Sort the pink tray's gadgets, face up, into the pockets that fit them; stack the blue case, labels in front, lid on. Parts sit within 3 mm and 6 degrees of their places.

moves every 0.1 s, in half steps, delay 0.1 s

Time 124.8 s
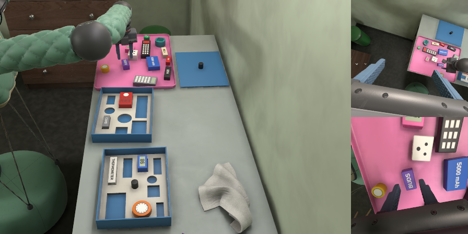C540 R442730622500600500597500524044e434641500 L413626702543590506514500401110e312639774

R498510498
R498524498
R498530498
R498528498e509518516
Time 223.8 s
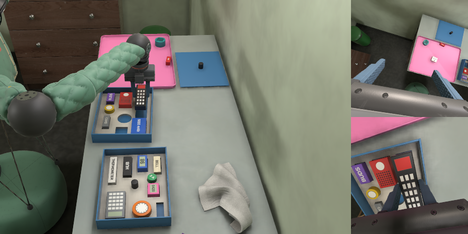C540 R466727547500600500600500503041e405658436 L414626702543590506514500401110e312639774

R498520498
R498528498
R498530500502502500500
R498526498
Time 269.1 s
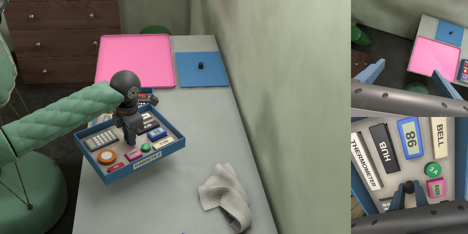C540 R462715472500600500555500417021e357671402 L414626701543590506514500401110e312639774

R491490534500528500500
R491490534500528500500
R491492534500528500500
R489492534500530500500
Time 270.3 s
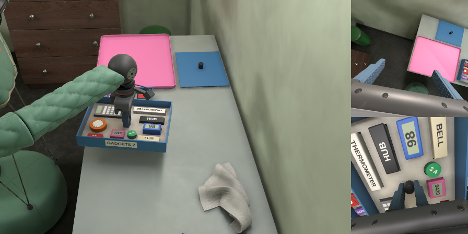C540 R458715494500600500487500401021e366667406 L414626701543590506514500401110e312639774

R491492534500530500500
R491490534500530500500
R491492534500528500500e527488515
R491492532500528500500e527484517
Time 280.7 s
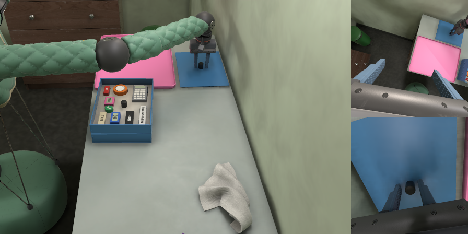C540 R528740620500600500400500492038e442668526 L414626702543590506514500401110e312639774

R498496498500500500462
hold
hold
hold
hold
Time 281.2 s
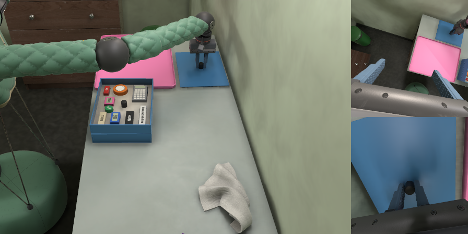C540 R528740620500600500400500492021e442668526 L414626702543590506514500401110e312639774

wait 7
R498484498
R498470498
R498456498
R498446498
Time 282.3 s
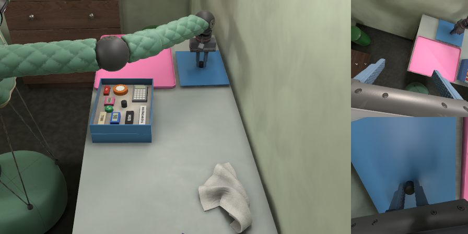C540 R528737620500600500400500492021e442667526 L414626702543590506514500401110e312639774

R498438498
R498434498
R498428498
R494426494
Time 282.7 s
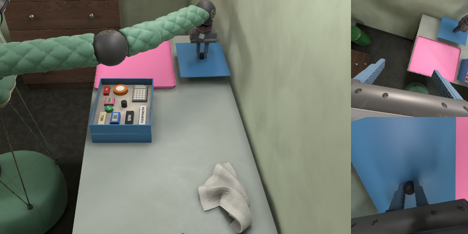C540 R528725620500600500400500492021e441661526 L413626702543590506514500401110e312639774

R475440471e495474482
R452458446e491474438
R439476427502502500500e488480412
R430488419e486492405
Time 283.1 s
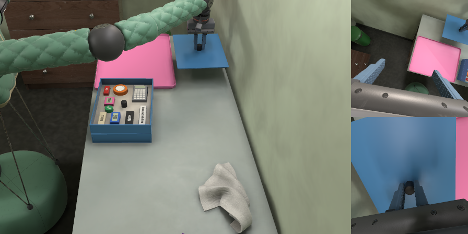C540 R523713614500600500400500492021e439653517 L414627702543590506514500401110e312639774

R428494417e482498405
R426496417500502502500
R424496417
R426496417500502502500
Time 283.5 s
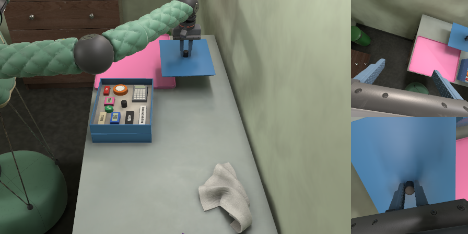C540 R507712597501600500400501493021e434649492 L414626701543590506514500401110e312639774

R424498415
R424496415500502500500
R426496417
R426498415500502502500e459506420
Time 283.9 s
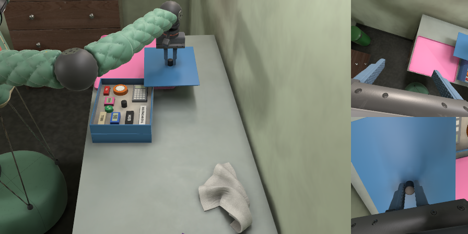C540 R491712579501600500400501495021e426648470 L413626701543590506514500401110e312639774

R426498417e455504424
R426498417500502502500
R424498415
R426496417500502500500
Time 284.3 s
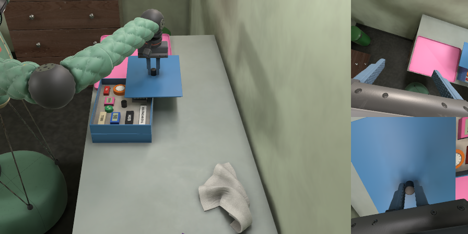C540 R475712561500600500400500496021e414649450 L414627702543590506514500401110e312640774

R426498417
R429500419500502502500e439516430
R437502429e443514440
R448502442
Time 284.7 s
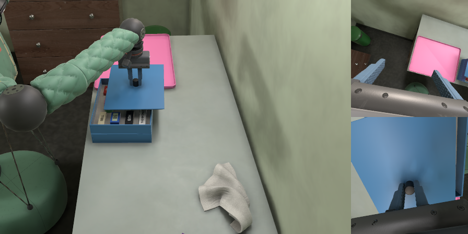C540 R460712544500600501400500497021e399652432 L413626701543590506514500401110e312640774

R460506458498502500500
R475506471
R487504487
hold
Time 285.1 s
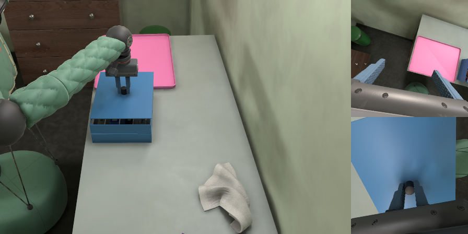C540 R451714534500600500400500498021e390655423 L413626701543590506514500401110e312639774

hold
hold
R498500498
R498504498
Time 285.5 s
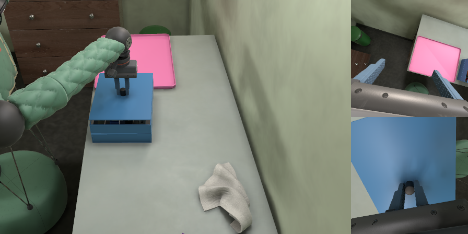C540 R451714534500600500400500498021e390655423 L414626701543590506514500401110e312639774

R498510498
R498512498
R498510498
R498506498
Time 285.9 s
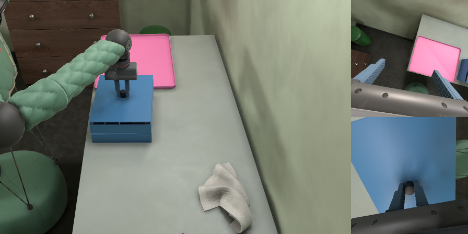C540 R451717533500600500400500498021e390656423 L414626701543590506514500401110e312639774

R498506500
R498506500
R498504498
R498502498
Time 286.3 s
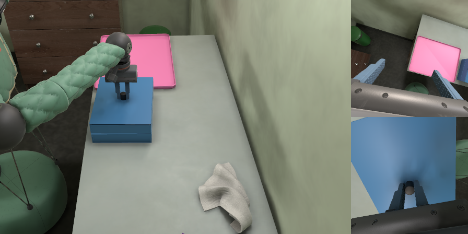C540 R451719534500600500400500498021e390657423 L414626701543590506514500401110e312639774

hold
hold
R498500500500500500513
hold
hold
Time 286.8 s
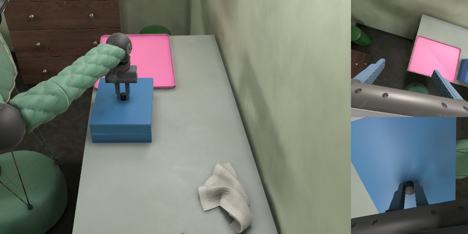C540 R451720533500600500400500498021e390658423 L413626701543590506514500401110e312639774

hold
hold
hold
R498484498
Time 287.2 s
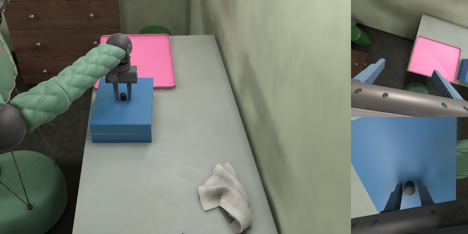C540 R451720534500600500400500498034e390658423 L414626701543590506514500401110e312639774

R498470498
R500458498
R500450498e502480506
R498438498e500472506
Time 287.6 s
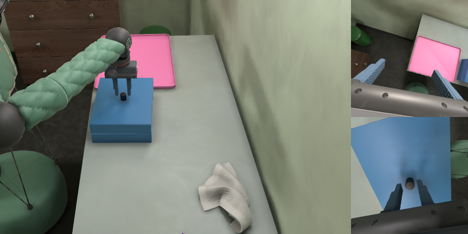C540 R451713533500600500400500498034e390656423 L414626701543590506514500401110e312639774

R498422494500500500540
R499410480500500500540
R502406462500500500540
R507428436
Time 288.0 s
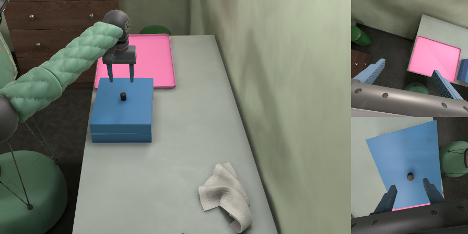C540 R451696530500600500400500498072e387651422 L414626702543590506514500401110e312639774

R510452415e461508470
R512478411e459514468
R509492424e467518473
R508500444e479516483
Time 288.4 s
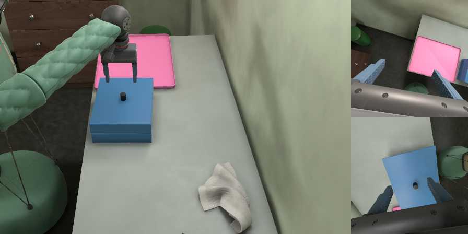C540 R453687513500600500400500498080e378652415 L413626701543590506514500401110e312639774

R504498462
R499498482
hold
R498496500
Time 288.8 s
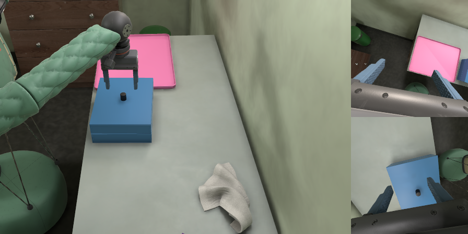C540 R455688506500600500400500498080e373655412 L414626701543590506514500401110e312639774

hold
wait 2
R498498502
R498498504
hold
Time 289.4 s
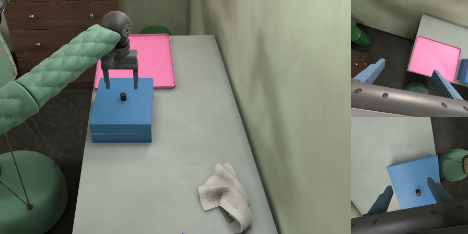C540 R455688506500600500400500498080e373655412 L414626701543590506514500401110e312639774

hold
hold
hold
hold
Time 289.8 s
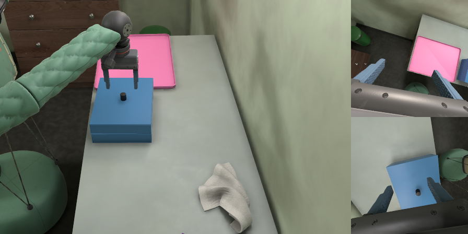C540 R455688506500600500400500498080e373655412 L414626701543590506514500401110e312639774

hold
hold
hold
hold
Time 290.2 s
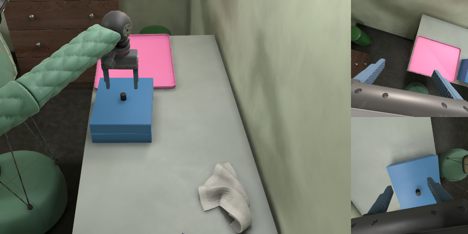C540 R455688506500600500400500498080e373655412 L414626701543590506514500401110e312639774

done
